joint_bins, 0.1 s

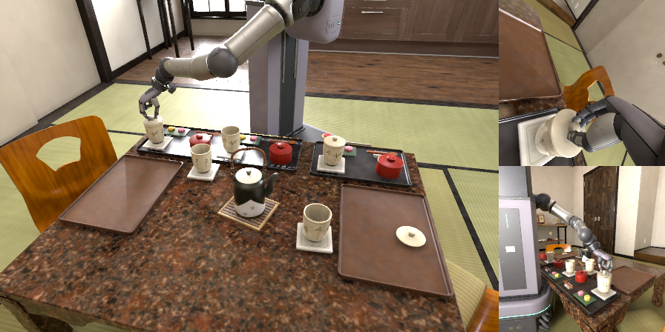R joints -17 56 25 76 -24 64 107, -326 -496 458, 1 0 -100, -50 -87 0, 10, tips 13 26 104, 20 50 106, 5 49 105, -9 36 47. Torso joints 482. Base. Camera 721 -991 996, -58 56 -58, 71 71 -3

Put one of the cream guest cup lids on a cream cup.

128 128 128 128 128 128 128 0 128 128 128 128 128 128 128 128 128 128 128 128 128 128 128 128
